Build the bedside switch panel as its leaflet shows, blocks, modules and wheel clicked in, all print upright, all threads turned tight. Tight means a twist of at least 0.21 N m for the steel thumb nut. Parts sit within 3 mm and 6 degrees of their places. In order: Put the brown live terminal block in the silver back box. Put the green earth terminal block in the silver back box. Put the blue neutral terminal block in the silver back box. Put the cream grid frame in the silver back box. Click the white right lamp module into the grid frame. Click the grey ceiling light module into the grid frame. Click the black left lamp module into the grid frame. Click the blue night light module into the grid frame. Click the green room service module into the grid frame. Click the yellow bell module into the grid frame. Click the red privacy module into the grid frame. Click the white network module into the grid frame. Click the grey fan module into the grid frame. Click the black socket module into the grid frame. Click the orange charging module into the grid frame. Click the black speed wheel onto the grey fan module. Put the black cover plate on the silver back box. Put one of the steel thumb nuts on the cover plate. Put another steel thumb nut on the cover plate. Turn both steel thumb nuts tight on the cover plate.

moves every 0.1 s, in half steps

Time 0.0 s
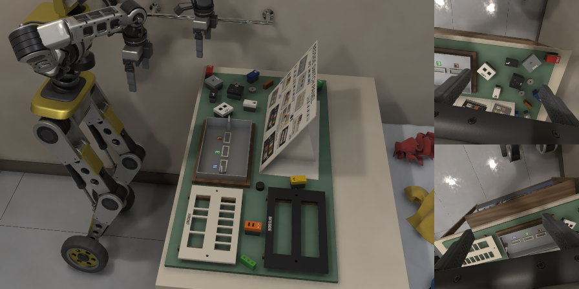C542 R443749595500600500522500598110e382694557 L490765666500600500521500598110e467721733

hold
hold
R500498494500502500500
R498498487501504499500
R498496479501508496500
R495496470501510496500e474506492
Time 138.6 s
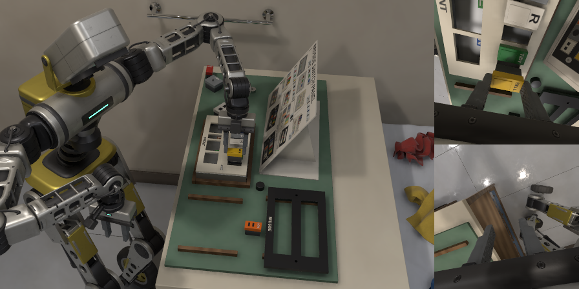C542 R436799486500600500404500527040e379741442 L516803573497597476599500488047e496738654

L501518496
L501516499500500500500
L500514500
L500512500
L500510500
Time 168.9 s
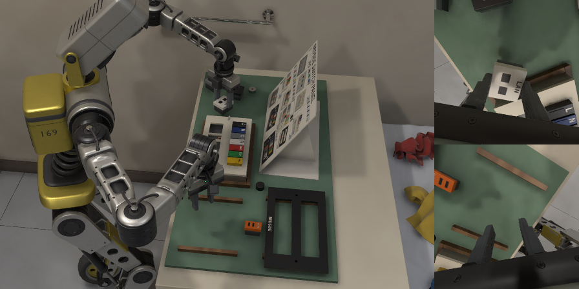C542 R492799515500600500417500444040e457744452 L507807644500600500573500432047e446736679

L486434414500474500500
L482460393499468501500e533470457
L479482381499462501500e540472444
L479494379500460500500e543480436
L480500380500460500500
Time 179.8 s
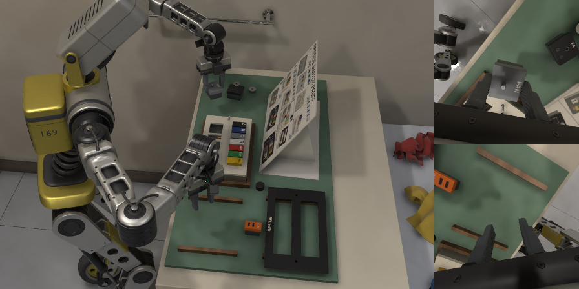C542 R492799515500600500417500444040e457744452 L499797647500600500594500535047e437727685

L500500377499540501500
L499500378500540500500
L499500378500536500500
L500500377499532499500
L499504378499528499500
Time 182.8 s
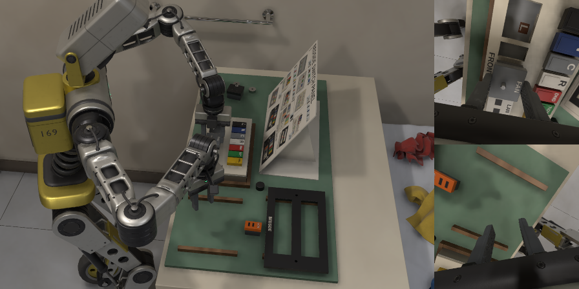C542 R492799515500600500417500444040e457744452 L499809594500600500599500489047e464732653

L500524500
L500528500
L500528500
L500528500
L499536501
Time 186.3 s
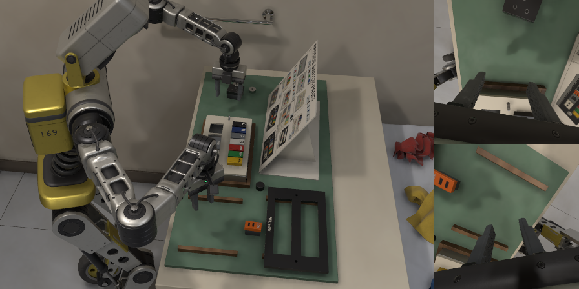C542 R492799515500600500417500444040e457744452 L512804647500600499597500475068e448733678

L530506610501510499500
L528510606500508500500
L522518586
L515526559501504499500
L509522528
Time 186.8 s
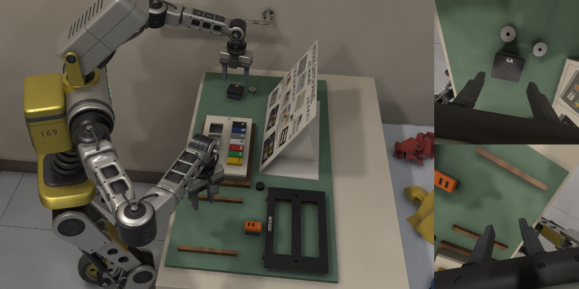C542 R492799515500600500417500444040e457744452 L519808675500600499595500468068e448739678

L504516507
hold
hold
L499500499
hold
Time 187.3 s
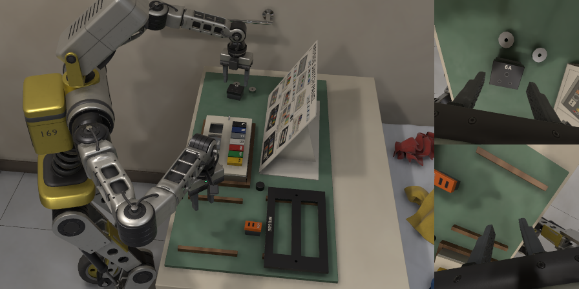C542 R492799515500600500417500444040e457744452 L519810676500600500595499468068e448741678

L500500500
L500504500
L501520499501498501500
L501536499
L501538499
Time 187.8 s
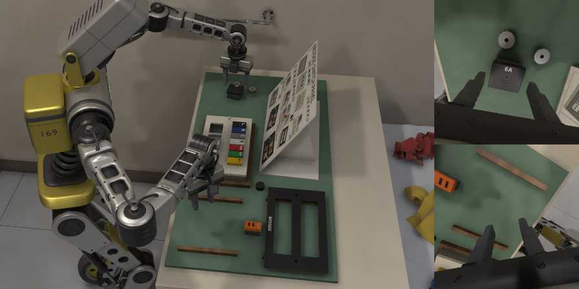C542 R492799515500600500417500444040e457744452 L519814676500600500595500469068e449743677

L500530500
hold
L500504500
hold
L499500501500500500460
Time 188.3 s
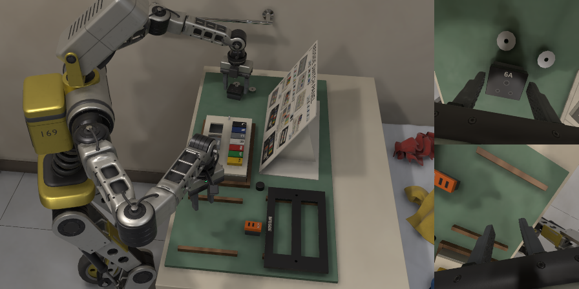C542 R492799515500600500417500444040e457744452 L519818676500600500595500469068e450745677

L499500501500500500460
L500500500500500500460
L500500500500500500490
L500500500500500500490
L500500500500500500490
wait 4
L500472500
L500442494500504500500
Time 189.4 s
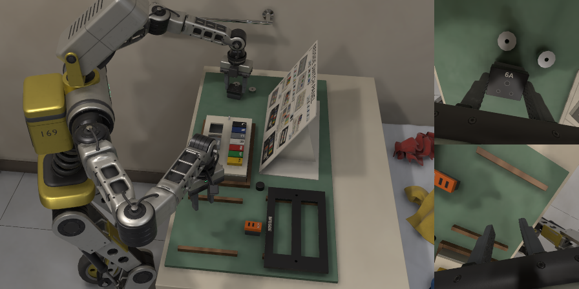C542 R492799515500600500417500444040e457744452 L519816676500600500595500469055e449743677

L493420473500520500500
L482416446499538501500
L475434420499556501500
L469460403500568500500
L468480399500574500500
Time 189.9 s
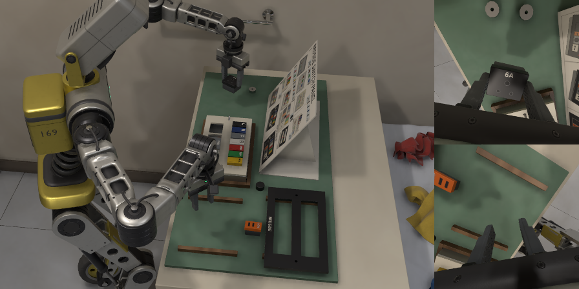C542 R492799515500600500417500444040e457744452 L514798659500600501574500433055e446733680

L469492400499574501500e507486490
L471498401499574501500e514486483
L471502399499574501500
L468504393500570500500
L468508393500562500500
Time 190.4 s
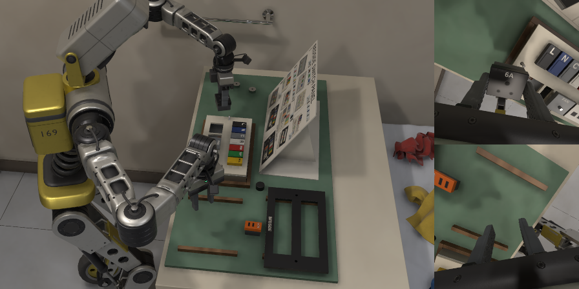C542 R492799515500600500417500444040e457744452 L506797631500600501513501401055e450731675

L472514411497544500500
L479518435497526500500
L490520468500512500500
L497516492
L500510500
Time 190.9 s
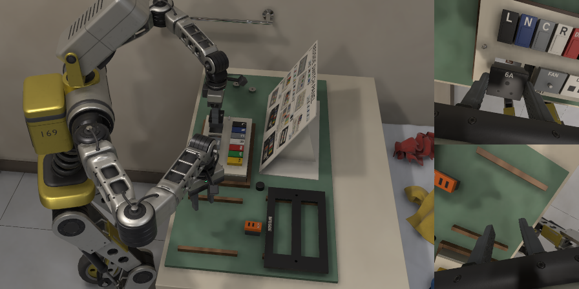C542 R492799515500600500417500444040e457744452 L501802616500600500488501401055e455732669

hold
hold
hold
L500506503
L500514503499498501500
L499518501
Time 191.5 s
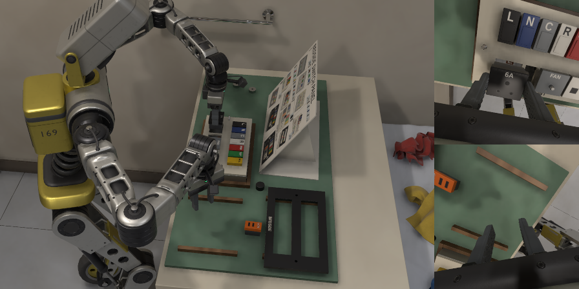C542 R492799515500600500417500444040e457744452 L501803616500600500489500401055e455734669

L500516500
L500514500
L500512500
L500510500
L500508500
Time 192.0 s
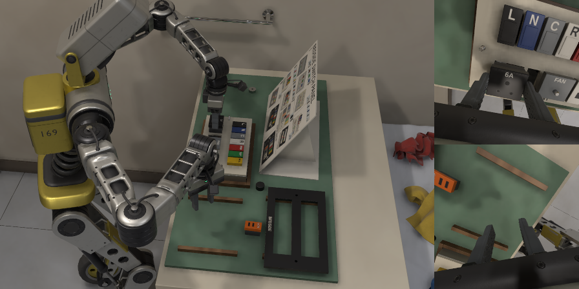C542 R492799515500600500417500444040e457744452 L501808616500600500490500401055e455736669

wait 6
L500498500
hold
hold
hold
L500512500
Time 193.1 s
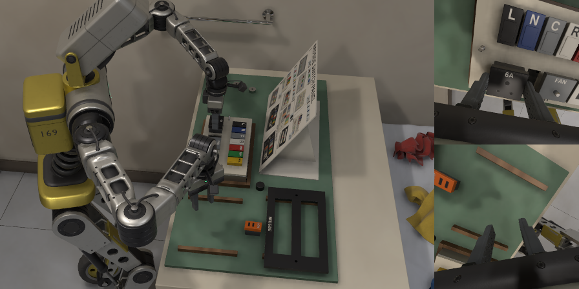C542 R492799515500600500417500444040e457744452 L501808616500600500490500401055e455736669

L500526500
L500530500
L500530500
L500526500
L497532500
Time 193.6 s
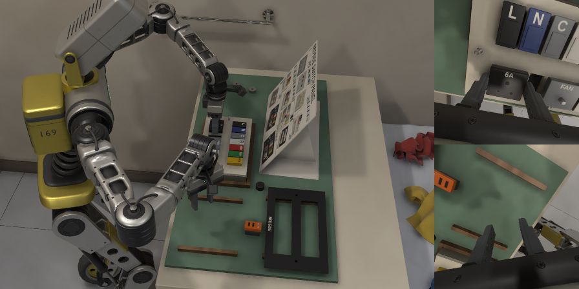C542 R492798515500600500417500444040e457744452 L501813616500600500490500401055e456738669

L497534500
L499530501
L499520501
L499508501
L499500501
L500494500
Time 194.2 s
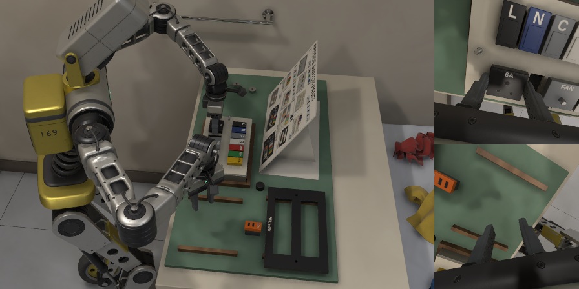C542 R492799515500600500417500444040e457744452 L501813616500600500490500401055e456738669

L500492500
hold
L500494500
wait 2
L500498500
L500500500499500499510
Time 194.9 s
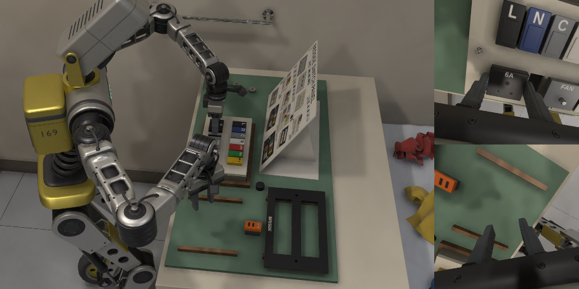C542 R492799515500600500417500444040e457744452 L501812616499600500490500401055e456738669

hold
hold
L500502500
hold
hold
hold
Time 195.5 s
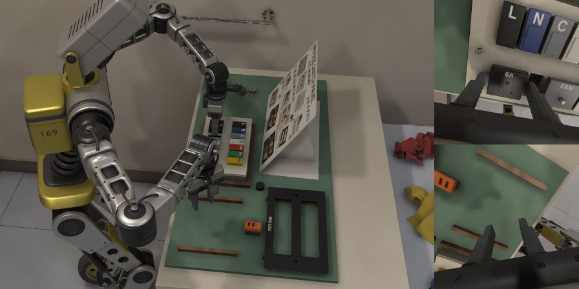C542 R492799515500600500417500444040e457744452 L501812616500600500490500401065e456738669

R528504497500510500520 L499474501
R559508494500524500500 L492450509e489466509
R582512491500544500500 L475442537
R596516490500562500500 L456450568
R602520490500570500500 L443466587
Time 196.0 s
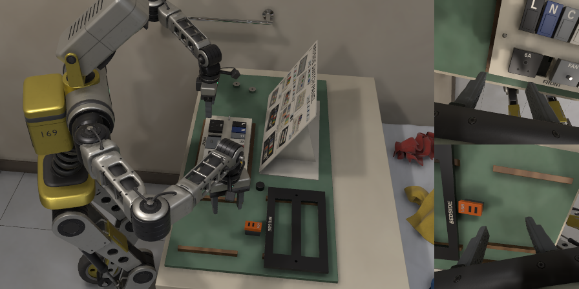C542 R509801513499600500404499473060e465744456 L496801624500600500490500401065e448731677

R602524490499568499500 L436484594
R585530491499552499500e541500532 L435494596
R561532492500534497500e530500527 L433498597
R532526495500516497500e514508514 L435500596
R510520498 L439502591
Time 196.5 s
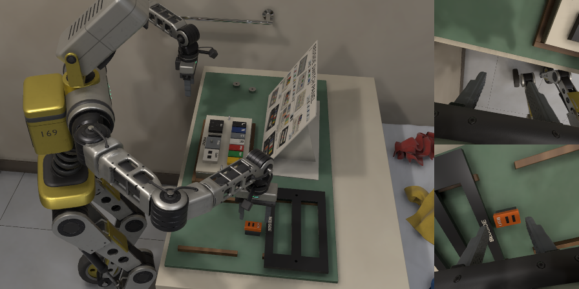C542 R529809511500600500401500515060e475746464 L476799653500600500490500401065e421733695

R500508500 L447500577
L461500557
L481500531
L494500509
hold
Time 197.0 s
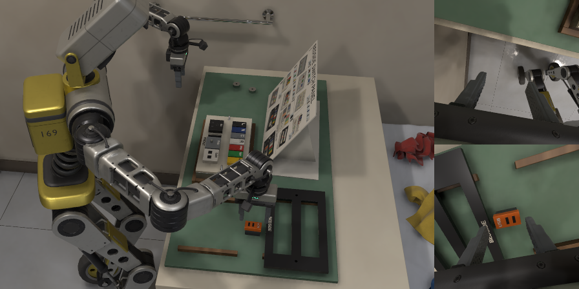C542 R529810511500600500401500515060e474746464 L469799663500600500490500401065e406737699

hold
R500522503
R500542503501502501500
R499540501
R500528500
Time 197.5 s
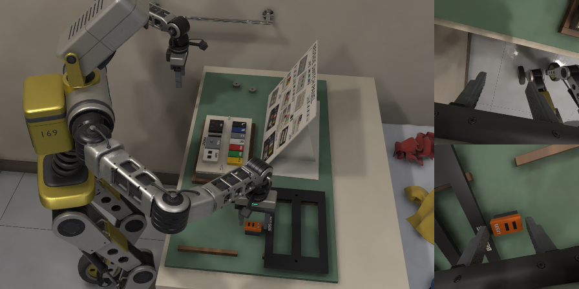C542 R529817511499600500401499516060e475749465 L469799663500600500490500401065e406737699

R500516500
hold
hold
R500500500499500499460
R500500500500500500460
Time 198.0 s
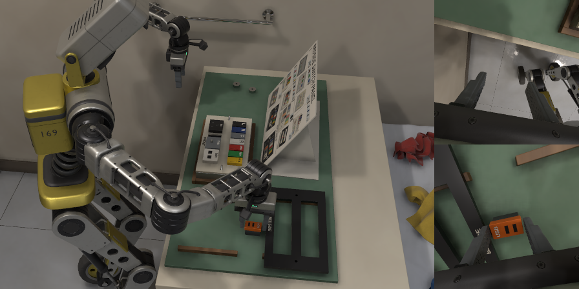C542 R529819511500600500401500516047e475749465 L469799663500600500490500401065e406737699

R500498500500500500460
R500498500500500500490
R500500500500500500490
R500500500500500500490
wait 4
R500472500
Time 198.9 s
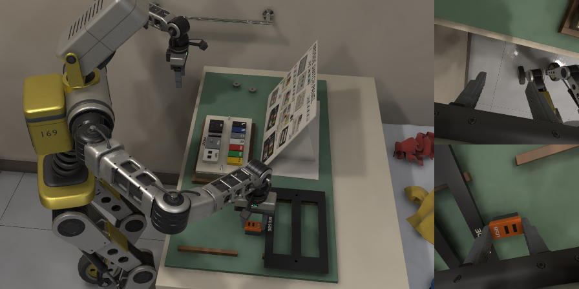C542 R529818511500600500401500515046e475749465 L469799663500600500490500401065e406737699

R499440504
R492418528
R482414558e516470515 Le500498500
R476434588500498500500e529472531
R467462608e542482549
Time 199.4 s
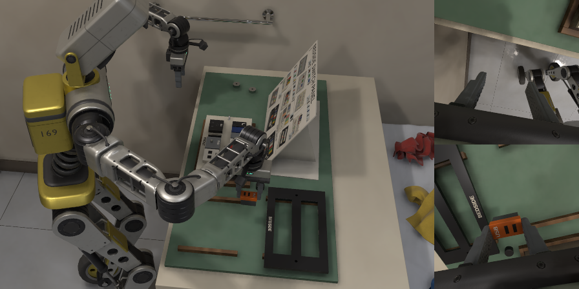C542 R524798527500600500401500515046e478743468 L468799663500600500490500401065e406737699

R466484618
R465494619500498500500
R463498621
R463500621501498501500
R466500621501498501500e538492590
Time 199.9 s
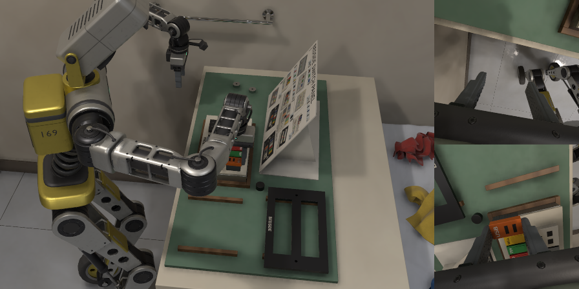C542 R515797556500600500401500513046e491742489 L469799663500600500490500401065e406737699

R466500621
R465500619501498499500
R465502619
R465504619500498500500
R466506615500498500500e498498610
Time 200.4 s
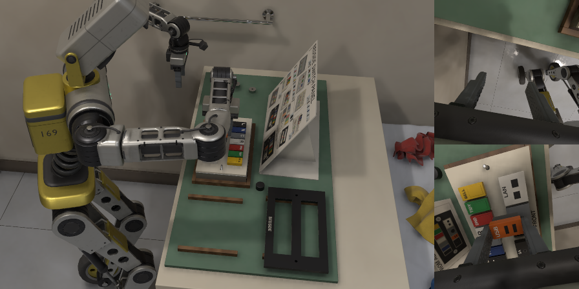C542 R505797590500600499401500512046e497742519 L469799663500600500490500401065e406737699

R473514594 Le500496500
R480518567
R489518534
R497518509
hold
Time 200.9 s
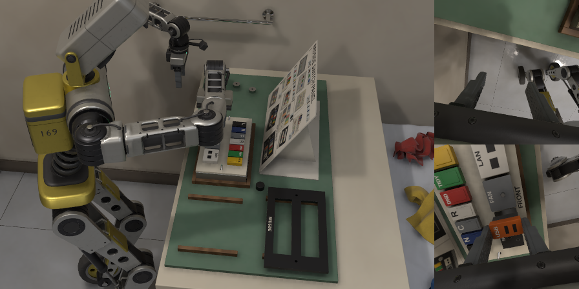C542 R500802605500600500401500511046e495743534 L469799663500600500490500401065e406736699

hold
R500500500
hold
R500502500
R501510501500498500500
R501518501
R501520501
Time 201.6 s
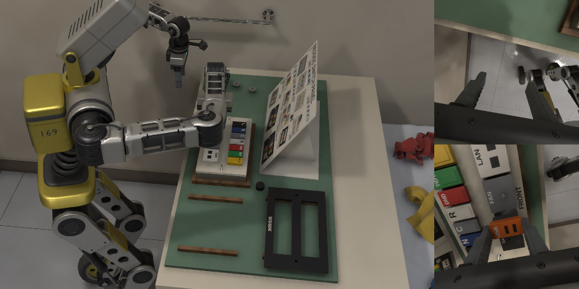C542 R500804605500600500401500511046e495744534 L469799663500600500490500401065e406736699

R500518500
R500514500
R500510500
R500510500
R500508500
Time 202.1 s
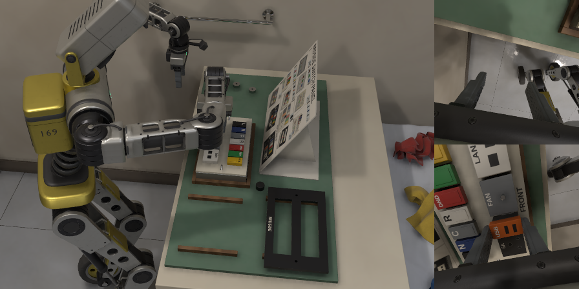C542 R500808605500600500401500511046e495746534 L469799663500600500490500401065e406736699

R500504500
R500502500
hold
hold
R500512500
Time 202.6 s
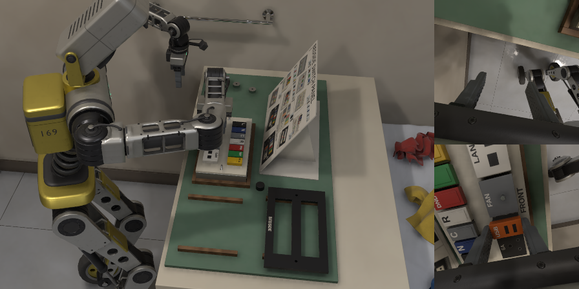C542 R500809605500600500401500511046e495747534 L469799663500600500490500401065e406736699

R500524500
R500532500
R500536500
R500540500
R500542500
